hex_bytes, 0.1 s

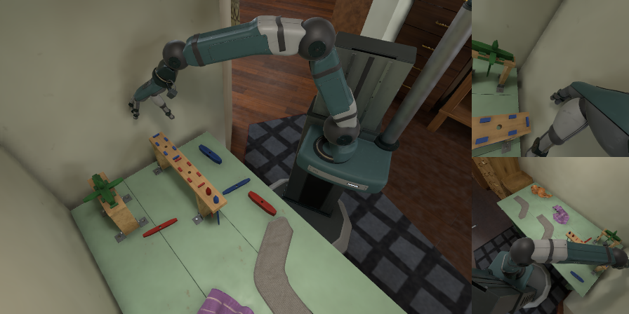R -269 596 648, 1 100 -1, -100 1 6, 96, tips 15 -12 123, 21 106 124, 4 106 125. Base. Camera 854, 0 78 62, 100 0 0

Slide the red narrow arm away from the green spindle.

8A67D38748577FA7C7000800800800800800800800800800800800800
